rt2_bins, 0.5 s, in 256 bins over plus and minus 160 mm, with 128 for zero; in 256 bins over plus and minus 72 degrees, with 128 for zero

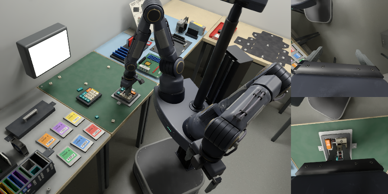R 275 -279 60, 0 0 -100, 84 54 0, 17. L 327 413 357, 0 0 -100, 0 100 0, 110. Base. Camera 707 623 1054, -37 -60 -71, -90 42 11

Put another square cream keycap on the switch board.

0 128 128 121 128 128 128 180 128 128 128 128 128 128 0 128 128 128
